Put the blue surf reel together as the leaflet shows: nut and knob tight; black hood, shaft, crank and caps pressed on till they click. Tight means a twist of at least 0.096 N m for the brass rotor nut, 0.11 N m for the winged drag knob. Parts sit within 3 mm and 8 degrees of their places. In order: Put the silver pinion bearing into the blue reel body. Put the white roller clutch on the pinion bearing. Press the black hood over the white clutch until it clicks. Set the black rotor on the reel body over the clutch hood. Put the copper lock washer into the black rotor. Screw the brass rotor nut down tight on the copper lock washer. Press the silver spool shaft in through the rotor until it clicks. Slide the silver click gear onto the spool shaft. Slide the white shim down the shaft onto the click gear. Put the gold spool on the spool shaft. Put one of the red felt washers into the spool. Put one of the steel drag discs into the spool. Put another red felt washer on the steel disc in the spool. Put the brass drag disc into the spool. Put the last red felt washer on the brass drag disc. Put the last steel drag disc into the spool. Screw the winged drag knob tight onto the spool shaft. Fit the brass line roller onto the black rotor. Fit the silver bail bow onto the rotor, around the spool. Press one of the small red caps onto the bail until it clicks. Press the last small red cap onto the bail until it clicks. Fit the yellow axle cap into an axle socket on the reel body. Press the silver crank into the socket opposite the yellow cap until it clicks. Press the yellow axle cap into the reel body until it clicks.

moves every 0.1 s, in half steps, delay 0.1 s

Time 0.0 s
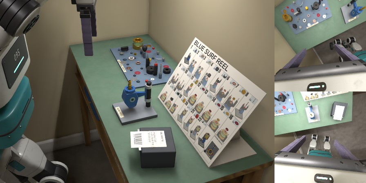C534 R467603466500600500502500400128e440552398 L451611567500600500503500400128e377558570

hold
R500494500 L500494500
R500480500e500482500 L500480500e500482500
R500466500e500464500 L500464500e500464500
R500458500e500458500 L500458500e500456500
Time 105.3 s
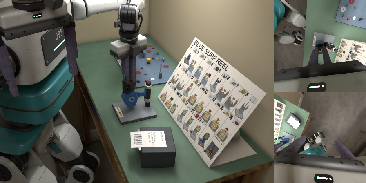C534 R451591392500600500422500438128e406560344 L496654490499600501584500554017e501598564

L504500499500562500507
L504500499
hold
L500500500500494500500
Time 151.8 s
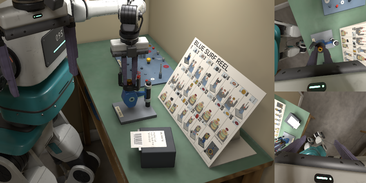C534 R452592392500600500422500438128e406560344 L497654490500600500597500523022e502603563

hold
hold
L500500502500492500500
L499500504502478500500
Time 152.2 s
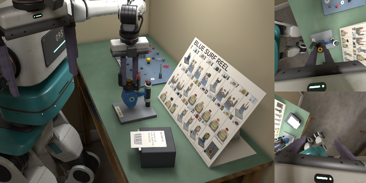C534 R452592392500600500422500438128e406560344 L497654490500600501597500525027e502603563

L499498506502468500500
L499496504500466500500
L498496502500466500500
L498498500500466500533
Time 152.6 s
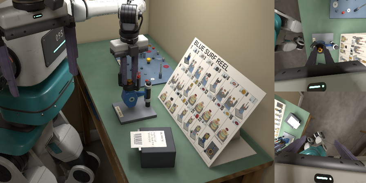C534 R452592392500600500422500438128e406560344 L497654491500600501589500546027e502603563

L498498500500466500500
L498498500500464500500
L500500500500464500500
L500500500500466500500
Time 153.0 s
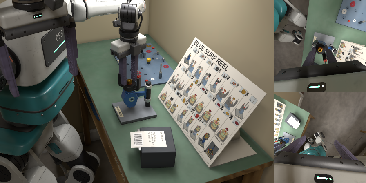C534 R452592392500600500422500438128e406560344 L496653491499600501571500571060e502602564

L500500500500466500500
L500500500500466498500
L500500500500466498500
L500500500500466500500
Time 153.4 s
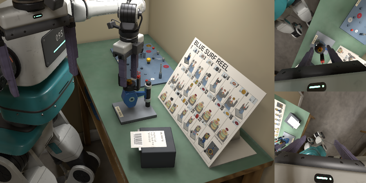C534 R452592392500600500422500438128e406560344 L496653491500600501552500585060e502602564

L500500500500476500500e500490498
L500500500500490500500
hold
hold
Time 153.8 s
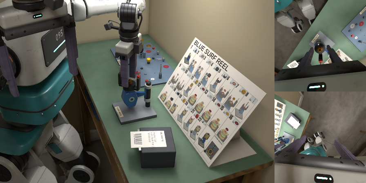C534 R451592392500600500422500438128e406560344 L496653491500600501539500592060e501601564

L500502500
L502508498
L502512498
L501514496
L501514496
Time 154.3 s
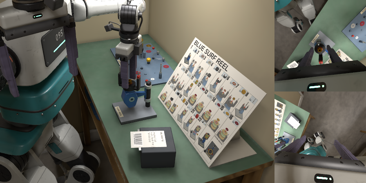C534 R452592392500600500422500438128e406560344 L496655491499600501539500592060e502602564

hold
L500502500
L500500500500500500485
hold
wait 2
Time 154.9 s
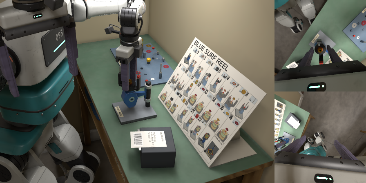C534 R452592392500600500422500438128e406560344 L497657490499600501539500592060e502603564

hold
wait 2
L500500500500500500495
L500500500500496500500
L500500500500480500500
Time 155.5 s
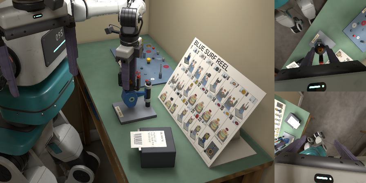C534 R452592392500600500422500438128e406560344 L497657490499600501539500592049e502603564

L500500500500458500500
L500500500500436500500
L500500500502418498500
L500500500502404498500
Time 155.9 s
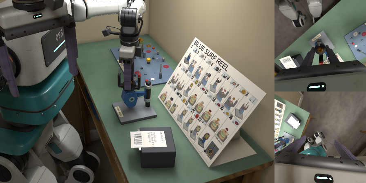C534 R452592392500600500422500438128e406560344 L497657490499600501501499600049e502603563

L500500500500396500500
L500500500500394500500e500492500
L500500500500394500500
L500500502502392500500
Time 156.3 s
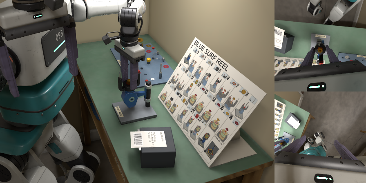C534 R452592392500600500422500438128e406560344 L496657490500600501429499570049e502602564

L500500502500394500500
L500500502502400498500
L500500502502410500500e500492502
L500500502500430500500
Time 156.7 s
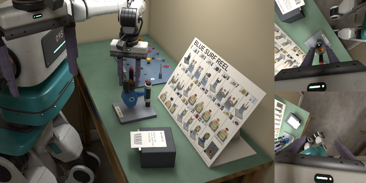C534 R452591392500600500422500438128e406560344 L497657490500600501400500507049e502601564

L500500502500448500500
L500500502502472500500
L500500502502492500500
hold
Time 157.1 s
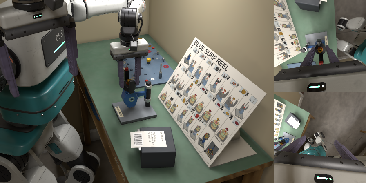C534 R452592392500600500422500438128e406560344 L497657490500600501406500467049e502600564

hold
L500500502500494500500
L500500502500488500510
L500500502500490500507
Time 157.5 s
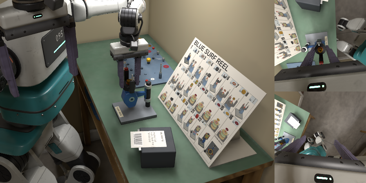C534 R452592392500600500422500438128e406560344 L497657490500600501406500465049e502600564

hold
hold
L500500500500504500500
L500494498500512500500
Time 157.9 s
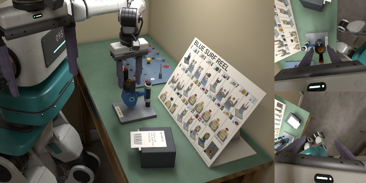C534 R452592392500600500422500438128e406560344 L497657490500600501408500461056e501600564

L500486498500520500500
L500482498500524500500
L500484498500526500469
L502492500500526500500
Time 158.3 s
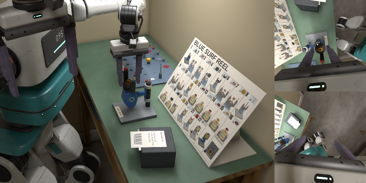C534 R452592392500600500422500438128e406560344 L497654490500600501403500475046e502599563

L502498500500522500500
L500500500500514500500
hold
hold
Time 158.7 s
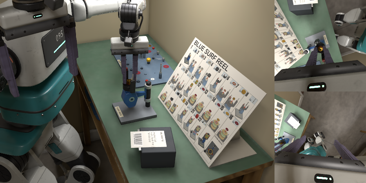C534 R452592392500600500422500438128e406560344 L497653490500600501401500489025e502599563

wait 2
L500500500500502500500
L500500500500504500475
L500500500500504500500
hold
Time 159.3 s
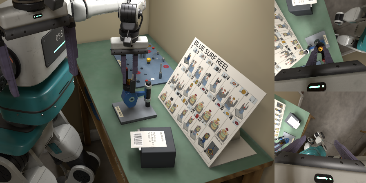C534 R452592392500600500422500438128e406560344 L497653490500600501400500491025e502599563

hold
hold
hold
hold
hold
